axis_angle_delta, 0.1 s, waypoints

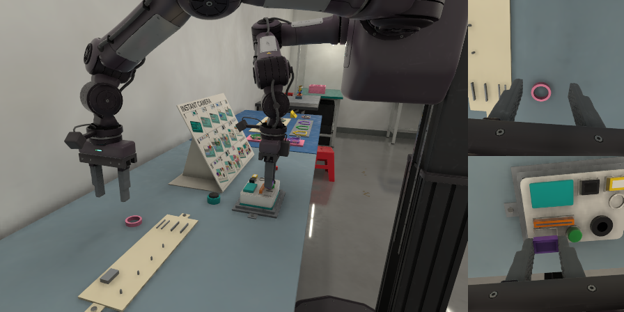R 294 43 88, 0 0 -100, 0 -100 0, 29. L 604 288 107, 0 -1 -100, 100 0 0, 56. Base. Camera 178 774 391, 27 -91 -31, -95 -30 3

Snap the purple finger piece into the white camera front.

right position: 0.3 0.0 -0.8; rotation: 0.77 -0.38 -0.51 0.3; gripper: 0.0
left position: 0.0 -0.1 0.0; rotation: -0.18 0.96 0.19 0.1
base: 0.0 0.0 0.0
